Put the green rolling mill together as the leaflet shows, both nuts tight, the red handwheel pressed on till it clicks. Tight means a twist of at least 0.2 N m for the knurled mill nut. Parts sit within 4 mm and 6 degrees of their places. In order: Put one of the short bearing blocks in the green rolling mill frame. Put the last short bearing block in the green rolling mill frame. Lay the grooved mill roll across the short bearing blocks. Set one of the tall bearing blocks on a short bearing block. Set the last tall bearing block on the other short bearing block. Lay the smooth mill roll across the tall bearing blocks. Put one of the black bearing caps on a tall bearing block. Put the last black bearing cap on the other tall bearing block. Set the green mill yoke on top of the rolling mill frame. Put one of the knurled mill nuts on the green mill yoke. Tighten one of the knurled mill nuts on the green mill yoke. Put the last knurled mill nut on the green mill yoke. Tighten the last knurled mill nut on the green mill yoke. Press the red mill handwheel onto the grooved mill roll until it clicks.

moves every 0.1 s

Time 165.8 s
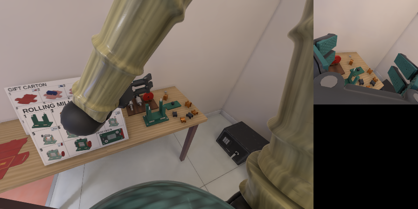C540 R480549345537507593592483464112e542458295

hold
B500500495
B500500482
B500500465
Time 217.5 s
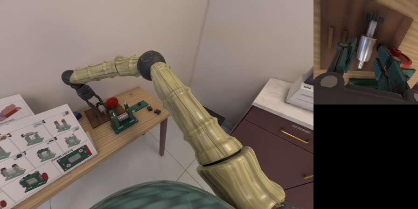C540 R393624395520597517573474564048e495541356

R507519502
R505517503
R503515502
R503514502
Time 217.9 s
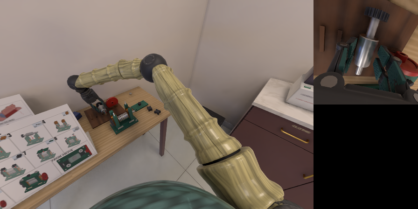C540 R395632395520597517572474564048e497544358

R502512502
R502510501
R501506500
hold
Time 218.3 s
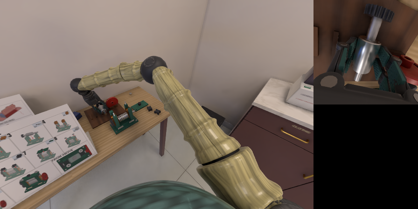C540 R396636396520597517572474564048e497546359

hold
R500499500500500500484
hold
hold
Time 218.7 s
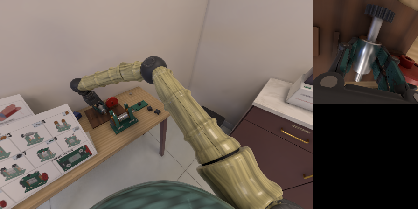C540 R396636396519597517572474564042e497546359

R500500500
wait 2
R500489500
R500478500500499500500
R500467500501496500500
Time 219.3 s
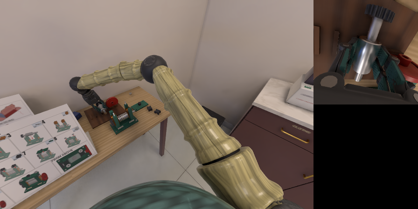C540 R396634396520597517572474565042e497544358

R501460499502491500500
R502460498503486499500
R504463497503483498500
R509467495503482498500
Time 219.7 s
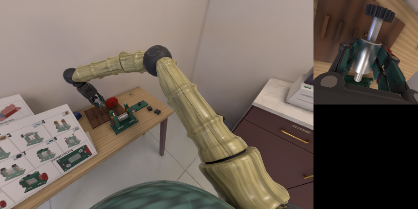C540 R397618395517596523557471577042e501535357

R513468493504482498500
R518470489504482498500
R520472486503482499500
R523476486503482499500
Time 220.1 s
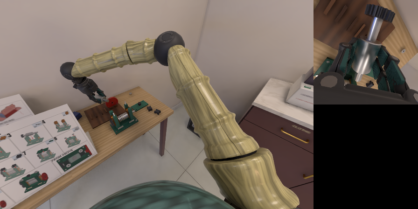C540 R404606391512594532534466588042e513524357

R525479486504482499500
R526481484504482499500
R526482483503482499500
R527484483503482500500
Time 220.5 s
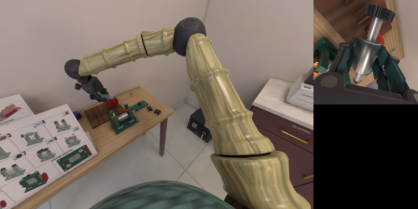C540 R415599385503592540508460591042e529515357

R527486484503482500500
R528487483503482500500
R528488483504482501500
R528489483504482501500
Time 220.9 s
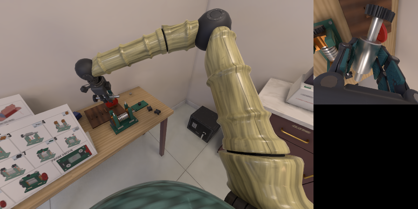C540 R427595378491589544483455588042e548511357

R529491482503482501500
R528494482503482501500
R528499483503482501500
R524507485503482502500
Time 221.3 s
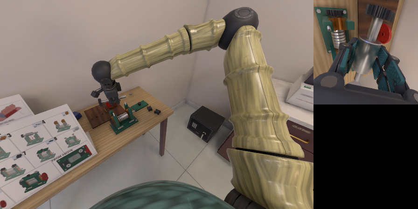C540 R439594371477587544460451577042e567511356

R518515488503483502500
R510519493502486502500
R503518497501490501500e513519508
R501514499500495501500e504515506
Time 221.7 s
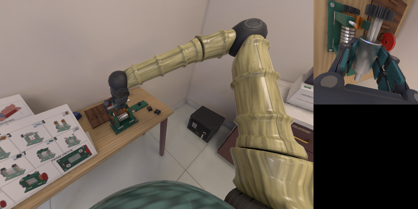C540 R444602367466585540446447565042e577518358

R501510499
R501504499
hold
R500497499500500500500
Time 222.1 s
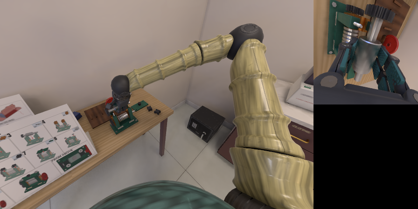C540 R444606368465585540445447565042e578520359

hold
hold
hold
R500498499501499501500
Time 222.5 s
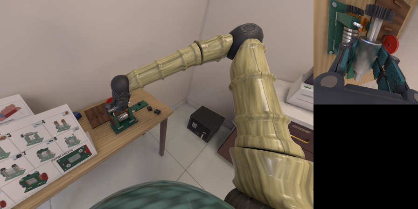C540 R444606367465585540445447565042e577520359

R500500498501498501500
R500506498
R500511499
R500513499
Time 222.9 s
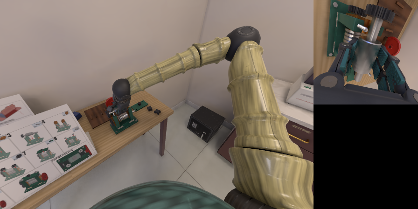C540 R444610367464585540444447563042e577522360

R501512499
R501510499
R501509499
R500506499
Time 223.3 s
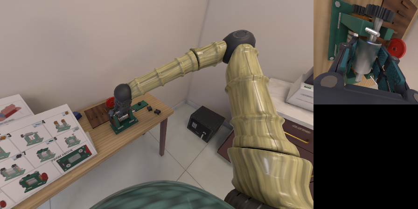C540 R444616367465585540444447563042e576525362

R500504498
R501501498
hold
hold
R500497499
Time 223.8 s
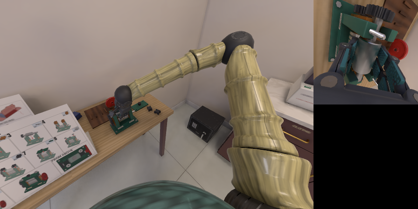C540 R444617367465585540444447563042e575526362

R499499500500500500513
hold
hold
R501501499
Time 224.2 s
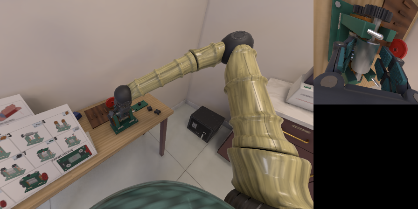C540 R444617368465585540444447563055e575525363

R501499499
R500488499
R499475499e506490494
R500462500499501501500
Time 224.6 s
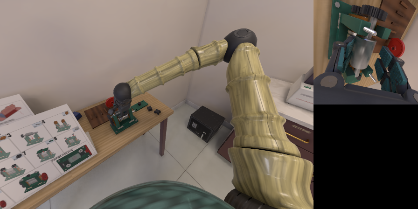C540 R444612367465585540444447564056e576523361

R502455502497503501500
R510461503493508502500
R519473506490512504500
R528487510488513506500
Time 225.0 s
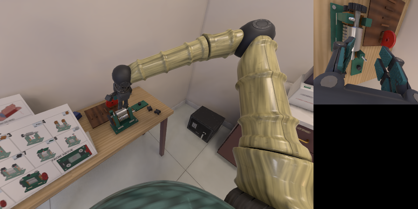C540 R448596369465587536454451574055e585517356

R535498513488513506500
R537505513489514507500e544521494
R536507512489514507500e545523493
R536509512489514508500e544524491
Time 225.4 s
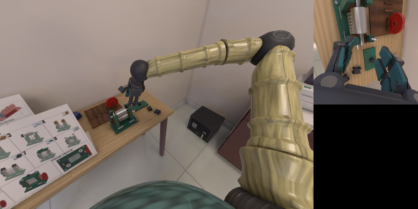C540 R463597374463588528475461589055e603525353

R536509513490514509500e545524488
R536511513491514509500e543525486
R536511513492513510500
R535512513492513510500
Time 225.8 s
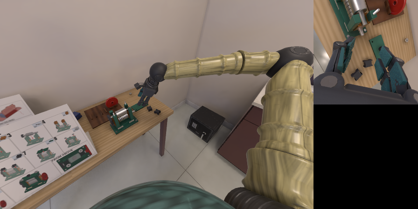C540 R479602379455586524499473596055e623537347

R535512513493513511500
R534514514494514511500
R534515513494514512500
R533516513495514512500
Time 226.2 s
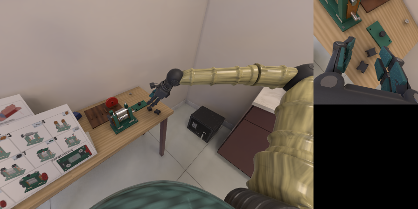C540 R494608385446580526523485596055e640548337

R531518513496513512500
R527523512497513513500
R523526511498513513500
R513525508499512510500e516526487
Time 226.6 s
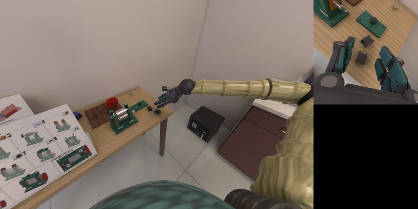C540 R506617391438571534544496590055e652560327

R504523505500509508500e507520495
R498518502500505505500
R498512501500502502500
R499507500
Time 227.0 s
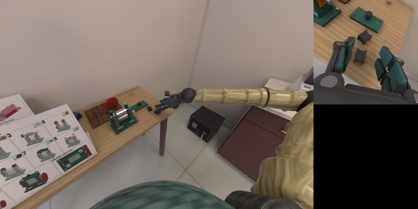C540 R507625392435566539552500586055e654566326

hold
hold
R499499500
R498499500
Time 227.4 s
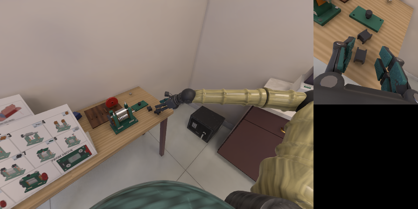C540 R507626392435566539552500586055e654566326

hold
R498504499
R497510498500501500500
R496515499
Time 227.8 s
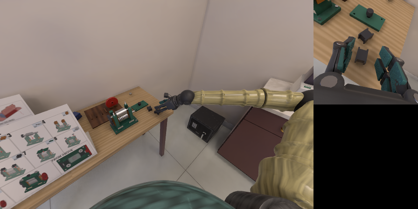C540 R506629392436566539552500585055e653566327

R495518500
R495518500
R496515500
R498510500
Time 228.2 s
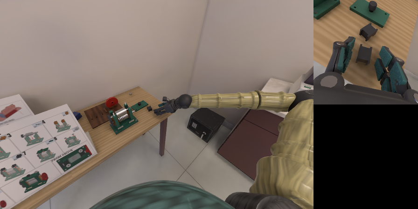C540 R504636392436566539552500585055e651569330

R499504500
hold
R499499500
R499500500500500500464
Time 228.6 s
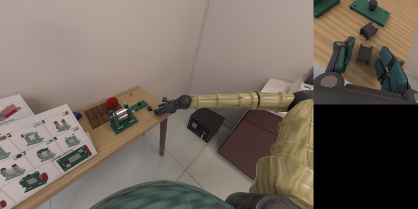C540 R504637392436566539552500585055e651569330

hold
hold
R500499499
hold
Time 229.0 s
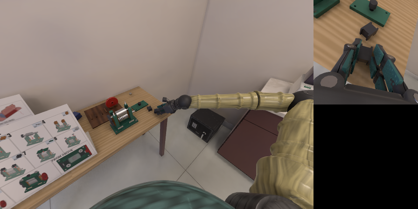C540 R504637392436566539552500585029e651569330

hold
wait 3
R499488500
R496476499500502500500
R484467493500504500500
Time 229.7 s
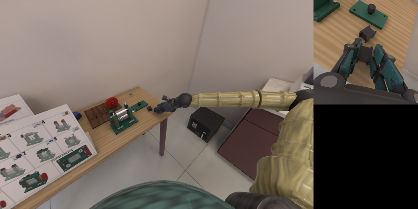C540 R503632392436566540553500585029e651567330

R470464488500506500500e483491518
R461465486500507500500
R458467485500507500500
R458467485500507500500
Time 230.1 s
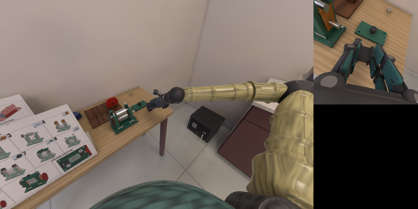C540 R489617386441566546561500579029e640562340

R457468484500507500500
R456468484500507501500
R456469483500507501500e453479528
R456470483501506500500
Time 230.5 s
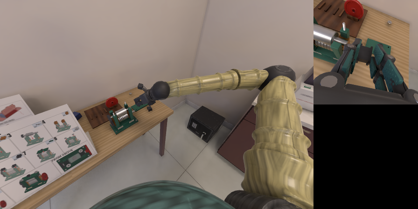C540 R470603380446566552569501572029e621552353

R458474484500506500500
R467486488500506500500
R477499491501504500500
R488508495
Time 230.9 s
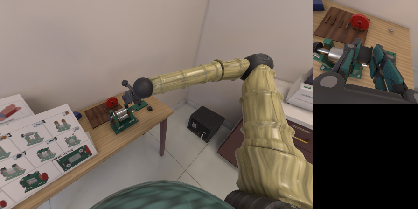C540 R456597375450566557575500566029e603544361

R496511498
R500507500
hold
hold
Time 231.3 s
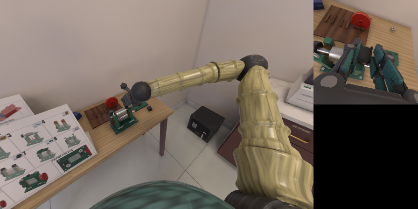C540 R455600374450566557575500566029e601545362

hold
R500503498500501500500
R500506497
R500506498500501500500
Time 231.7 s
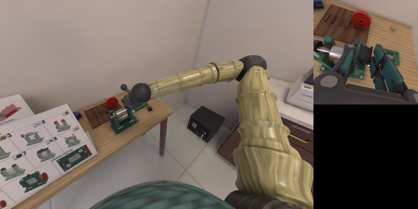C540 R455602374451566557576500565029e600546362

R500505499
R500506500
R500508500
R500508500
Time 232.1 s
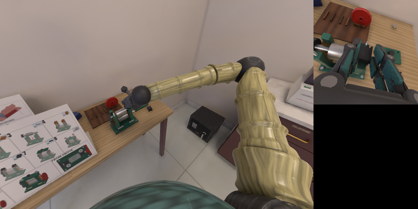C540 R455605374451566557576500565029e600548363

R500508499
R500507499e499507502
R500506499e500508502
R500503500
